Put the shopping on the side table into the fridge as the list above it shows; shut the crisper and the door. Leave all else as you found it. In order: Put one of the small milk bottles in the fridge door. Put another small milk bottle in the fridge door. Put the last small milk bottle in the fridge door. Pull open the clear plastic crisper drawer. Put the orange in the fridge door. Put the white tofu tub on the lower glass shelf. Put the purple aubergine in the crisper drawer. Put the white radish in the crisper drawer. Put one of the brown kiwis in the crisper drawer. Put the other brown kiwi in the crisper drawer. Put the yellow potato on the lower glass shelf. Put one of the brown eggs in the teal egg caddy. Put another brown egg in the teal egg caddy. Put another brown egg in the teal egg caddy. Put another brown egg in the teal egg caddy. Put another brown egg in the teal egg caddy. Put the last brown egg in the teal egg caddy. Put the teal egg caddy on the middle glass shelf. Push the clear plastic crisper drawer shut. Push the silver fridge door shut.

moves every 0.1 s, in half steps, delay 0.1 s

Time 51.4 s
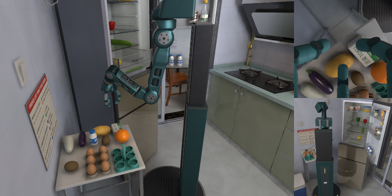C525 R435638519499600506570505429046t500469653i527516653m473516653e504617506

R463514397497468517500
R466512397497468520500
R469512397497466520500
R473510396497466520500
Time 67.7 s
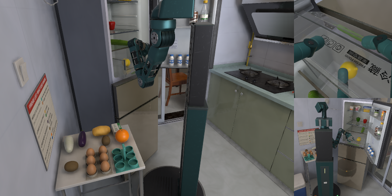C525 R494587620506573568413537468063t500460652i535520652m466520652e495607545

hold
hold
hold
hold
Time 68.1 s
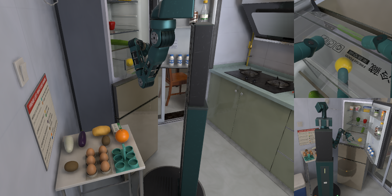C525 R495587619506573568413537468063t500460652i535520652m466520652e496607545

Rm510494498
hold
Rm509495499
hold
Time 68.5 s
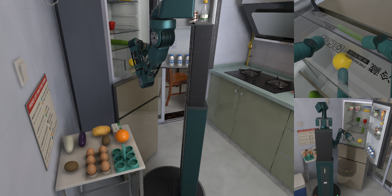C525 R495587619506573568413537468063t500460652i535520652m466520652e496607545

hold
R509500495
hold
hold
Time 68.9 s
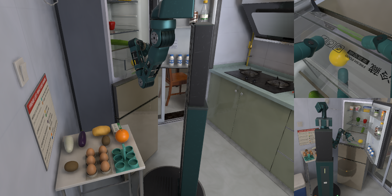C525 R495587619506573568413537468064t500460652i535520652m465520652e496607544

hold
hold
hold
hold
